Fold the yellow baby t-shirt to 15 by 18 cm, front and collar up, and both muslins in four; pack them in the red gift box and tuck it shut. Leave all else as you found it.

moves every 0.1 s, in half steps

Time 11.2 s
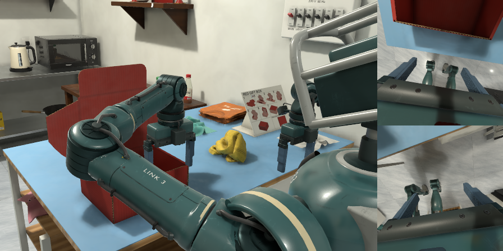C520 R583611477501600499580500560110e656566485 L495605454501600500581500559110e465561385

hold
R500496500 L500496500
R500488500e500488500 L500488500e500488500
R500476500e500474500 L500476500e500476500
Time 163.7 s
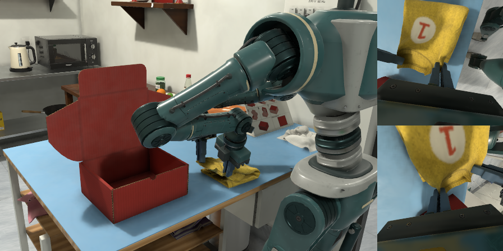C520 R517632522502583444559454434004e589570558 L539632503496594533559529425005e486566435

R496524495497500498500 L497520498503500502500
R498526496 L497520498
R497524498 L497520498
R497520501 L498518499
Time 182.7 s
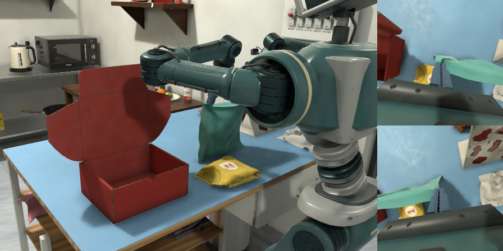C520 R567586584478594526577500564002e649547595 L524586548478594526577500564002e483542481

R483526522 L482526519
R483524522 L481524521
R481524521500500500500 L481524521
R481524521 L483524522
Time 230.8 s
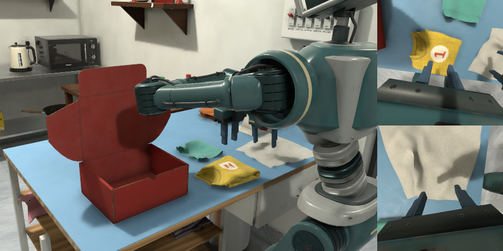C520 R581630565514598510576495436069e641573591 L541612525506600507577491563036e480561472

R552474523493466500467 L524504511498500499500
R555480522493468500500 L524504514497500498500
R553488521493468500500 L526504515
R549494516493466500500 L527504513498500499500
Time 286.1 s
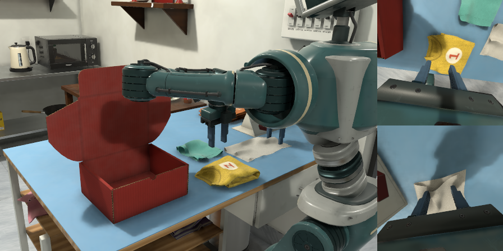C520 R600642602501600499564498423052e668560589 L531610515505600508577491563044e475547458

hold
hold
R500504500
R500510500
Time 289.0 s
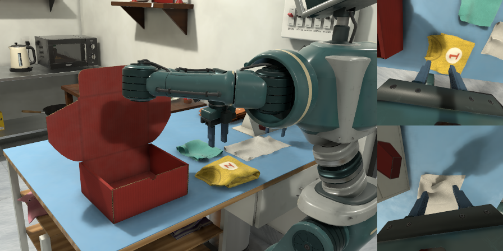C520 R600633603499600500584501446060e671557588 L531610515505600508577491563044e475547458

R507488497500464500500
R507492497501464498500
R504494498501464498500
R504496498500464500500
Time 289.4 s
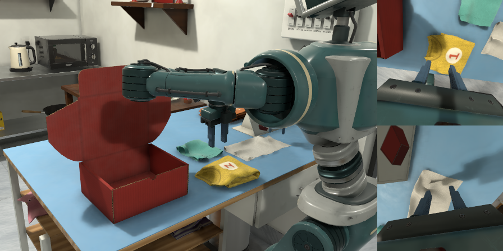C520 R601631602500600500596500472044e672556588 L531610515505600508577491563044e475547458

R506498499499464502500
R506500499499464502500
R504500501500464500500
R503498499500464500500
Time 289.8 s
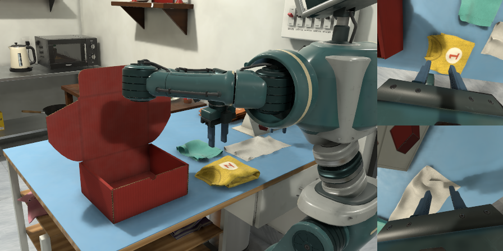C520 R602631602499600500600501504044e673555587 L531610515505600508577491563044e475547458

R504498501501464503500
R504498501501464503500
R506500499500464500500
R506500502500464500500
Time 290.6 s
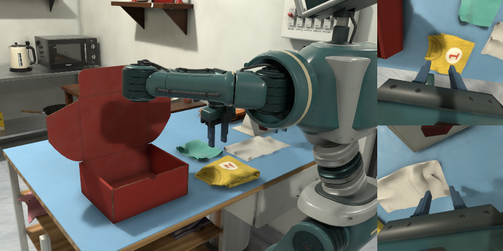C520 R605630602497600498583504556044e676554586 L531610515505600508577491563044e475547458

R503500502500480500500
R502500501500490500500
hold
hold
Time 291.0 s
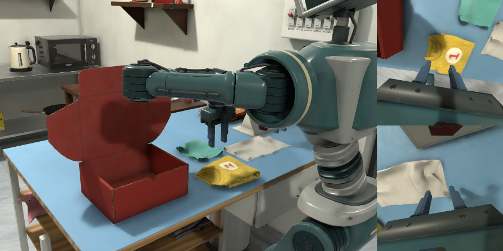C520 R605630603497600498577504564044e676554586 L531610515505600508577491563044e475547457

R500506500500500500495
R502516501
R504526501
R506532502501498498500
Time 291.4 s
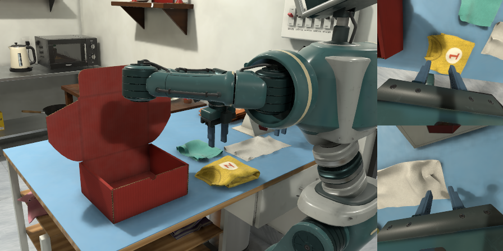C520 R606634603497600498577504564039e676555586 L531610515505600508577491563044e475547457

R505534503
R502532504
R503526502502498501500
R503518502
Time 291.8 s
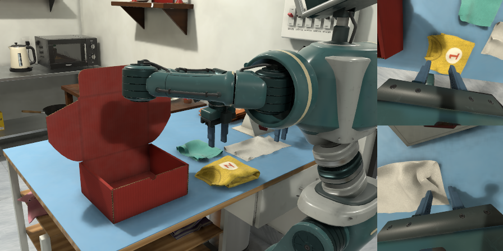C520 R606641604497600499576503565039e674557586 L531610515505600508577491563044e475547457

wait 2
R500500500
hold
R500502500
R501510498
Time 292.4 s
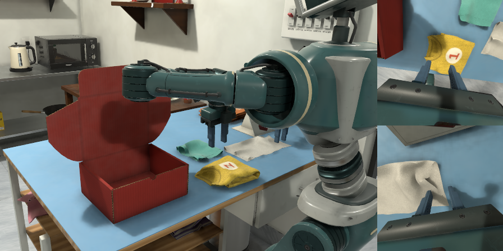C520 R607642604497600499576503565039e674558586 L531610515505600508577491563044e475547457

R501516498
R500514500
R500514500
R500512500
R500510500
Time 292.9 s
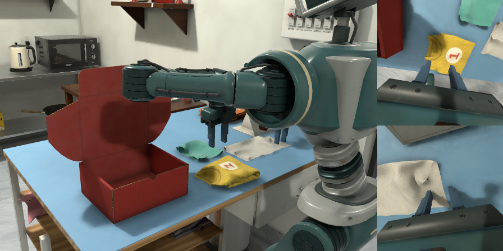C520 R607643603497600499576503565039e674558586 L531610515505600508577491563044e475547458

hold
hold
R497510498500500500482
R491510492
R491510492
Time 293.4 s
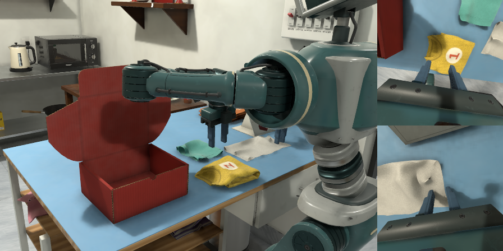C520 R606643603497600498576504565029e674558587 L531610515505600508577491563044e475547457

R498508496500500500494
hold
R501510498
hold
R500500500500500500500
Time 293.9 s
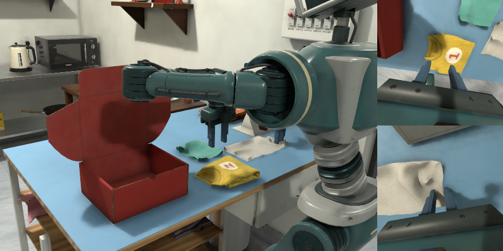C520 R605643602496600498576504565020e673559587 L531610515505600508577491563044e475547458

hold
hold
hold
hold
R500502500500500500490
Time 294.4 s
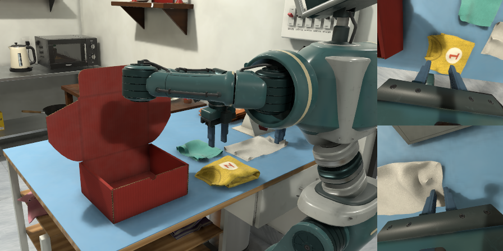C520 R605643602496600498576504565019e674559587 L531610515505600508577491563044e475547457

R495506497499500502490
R492510494498500503492
R496510495499500502495
hold
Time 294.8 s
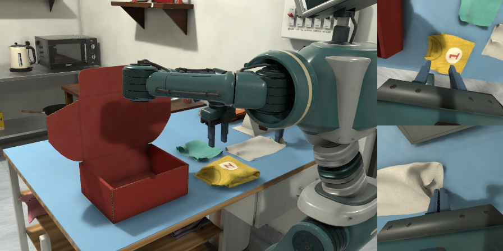C520 R604643602495600498576506565003e673559587 L531610515505600508577491563044e475547457

R501510498
R501508498
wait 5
R500494500
R499484497499500497500
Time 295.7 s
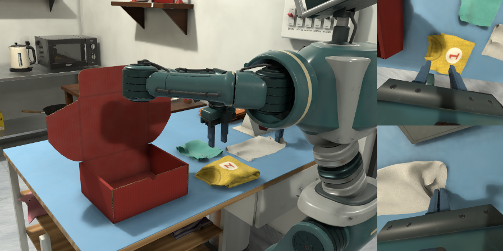C520 R604642602495600497576505565002e673559587 L531610515505600508577491563044e475547457

R495468497501500496500
R492456494502500494500
R488454492504500493500
R485456490506500492500
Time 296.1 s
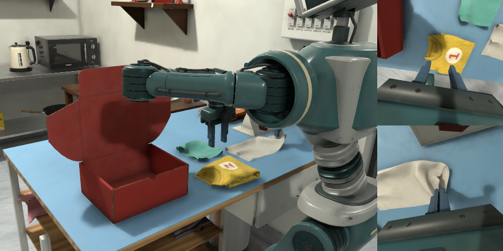C520 R602633600500600500576500565002e672557588 L531610515505600508577491563044e475547457

R481458485506500492500
R477460480506500492500
R474466478507500490500
R472470477507500490500
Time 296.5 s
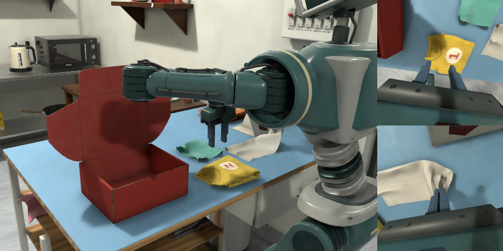C520 R597625596506600504576493565002e667555590 L531610515505600508577491563044e475547458

R471474476506500492500
R469476475506500492500
R467478473506500492500
R464482471506500492500
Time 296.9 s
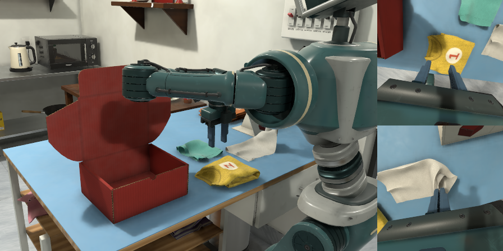C520 R590620591513599509575485565002e657555593 L531610515505600508577491563044e475547458

R464486471506500492500
R464488471506500492500
R464494471506500492500e436496506
R464500471506500492500e436496503
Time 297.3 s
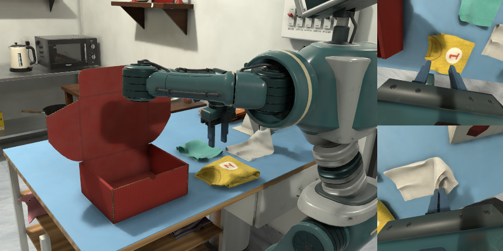C520 R581617584520597514573476564002e644554595 L531610515505600508577491563044e475547458

R465506470504500493500
R467510471504500493500
R467516471504500493500
R467520473504500493500
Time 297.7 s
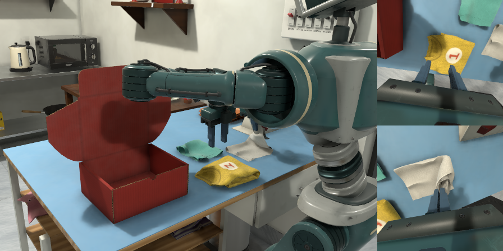C520 R574620578525595518572469562002e630556594 L531610515505600508577491563044e475547458

R474520478503500495500
R479516484504500498500
hold
R497502498
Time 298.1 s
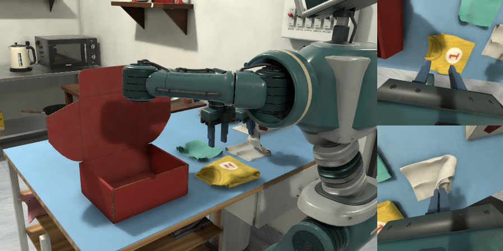C520 R570622575527594520571466562002e623558593 L531610515505600508577491563044e475547458

hold
hold
hold
R496504495501500498500
R491510492502500497500
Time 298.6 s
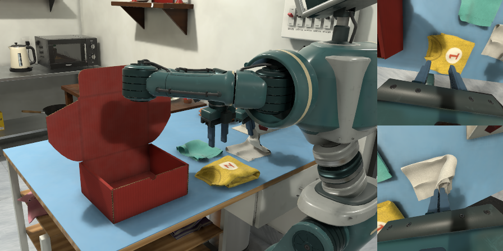C520 R570623574527594520571466562002e622558593 L531610515505600508577491563044e475547458

R484514487503500495500
R481518485503500495500
R481520485503500495500
R481520485503500495500
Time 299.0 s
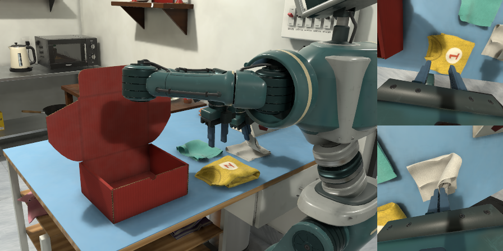C520 R565627571531592523570461561002e615560590 L531610515505600508577491563044e475547458

R484522485503500495500
R484524485503500495500
R484526487
R484526487502500497500
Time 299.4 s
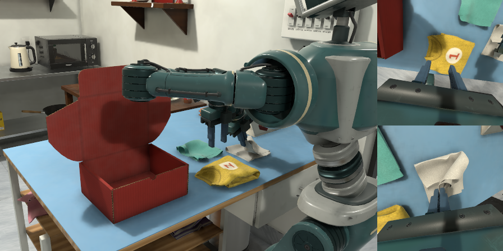C520 R562633568534591525568458560002e608564587 L531610515505600508577491563044e475547458

R488530489
R491530492503498499500
R496524495
R499518497500500500500
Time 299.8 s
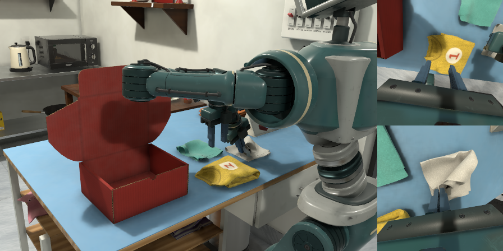C520 R560638567535590526567456559002e605567584 L531610515505600508577491563044e475547458

R498510499
hold
hold
hold
R502494504
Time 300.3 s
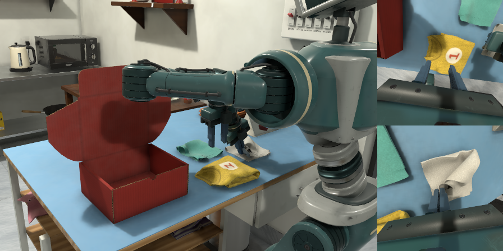C520 R560639567535590526567456559002e604568584 L531610515505600508577491563044e475547458

R506486506
R509478508499500502500
R511474509498500503500
R511472512
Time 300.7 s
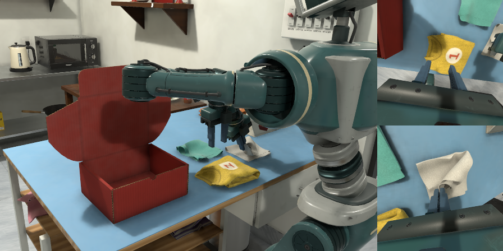C520 R562635568534591525568458560002e607565586 L531610515505600508577491563044e475547458

R514472514499500502500
R517474514498500503500
R519476515498502503500
R521476519498502503500
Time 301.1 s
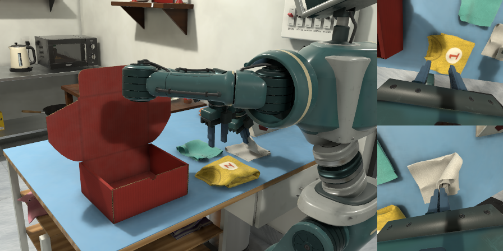C520 R565629571532592524569460560002e613561589 L531610515505600508577491563044e475547457

R523474520497500505500
R523478520497500505500
R521482516498500503500
R511490509
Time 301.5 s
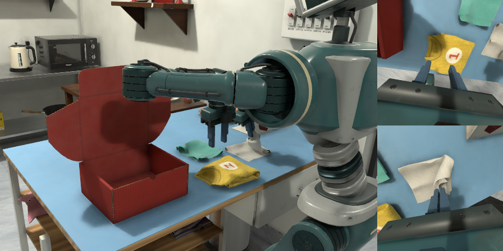C520 R570624575529593522571464561002e622558592 L531610515505600508577491563044e475547457

R503500502497500501500
R495516497498500499500
R490528493501500498500
R486532488502500497500
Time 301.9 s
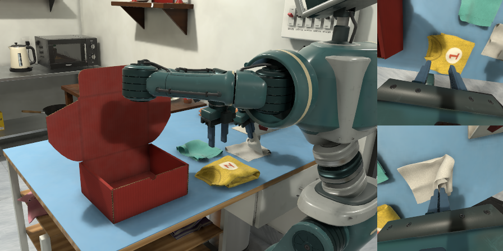C520 R570627575529593521570464561002e621560592 L531610515505600508577491563044e475547457

R484534487504500498500
R484532487504500498500
R486528488502500497500
R486526488
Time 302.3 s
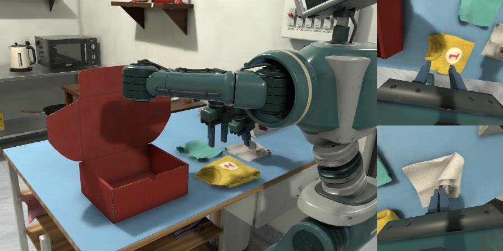C520 R567633573531592523570461560002e614564589 L531610515505600508577491563044e475547458

R486526488501500498500
R488522489502500497500
R491514492
R496506495
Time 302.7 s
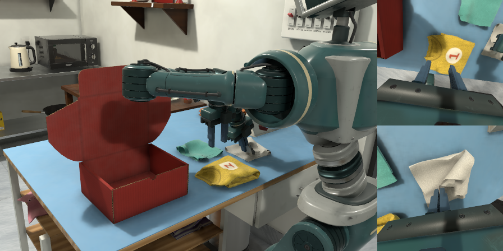C520 R564638570533591524569459560002e610566587 L530610515505600508577491563044e475547458

R498502499
hold
hold
R497500498496500507528
R493502496491500513500
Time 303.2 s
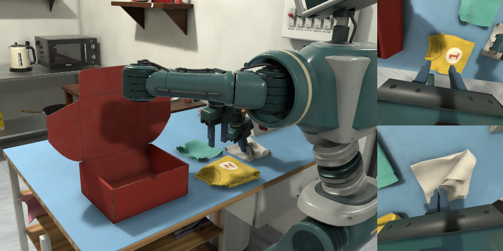C520 R563639570532592524569460560003e611566587 L531610515505600508577491563044e475547458

R492502494490500515500
R492500494490500515500
R493500496
R498500499498500503500
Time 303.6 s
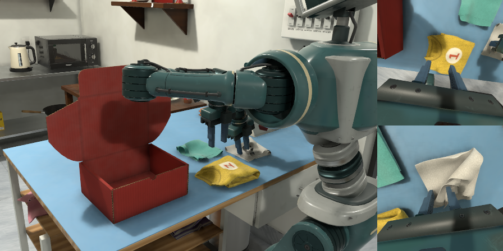C520 R562639569522596517573472563030e615567589 L531610515505600508577491563044e475547458

hold
R500500500
hold
hold
R494502494498500503500
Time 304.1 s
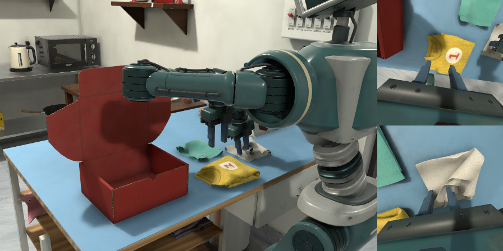C520 R561639568521596516573473563030e615567589 L531610515505600508577491563044e475547457

R487506487493498507500
R480508480491498511500
R475506476488500514500
R470502473488500514500
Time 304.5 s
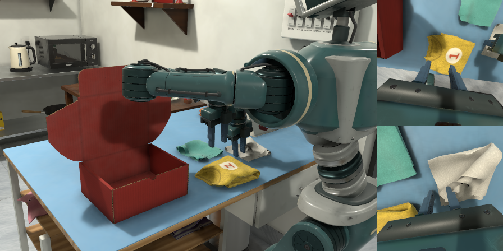C520 R557640564514598510574483565030e616569588 L531610515505600508577491563044e475547458

R471498476491500513500
R478490483493500510500
R489480491494500508500
R495468497496500507500
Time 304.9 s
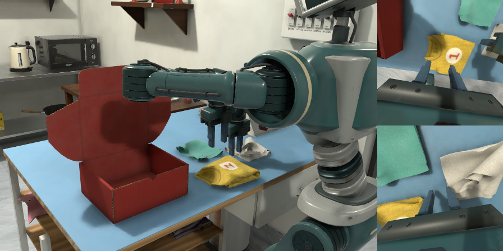C520 R553637560505600504575493565030e616569588 L531610515505600508577491563044e475547458

R497462498
R501464503497500501500
R506468506496500502500
R512468511498500503500
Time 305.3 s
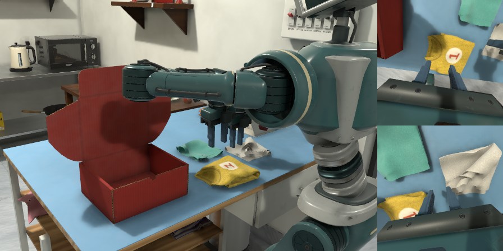C520 R553629561503600502575496566030e618565590 L531610515505600508577491563044e475547458

R517468514
R521472519499500502500
R524476521498500503500
R526480522498500503500
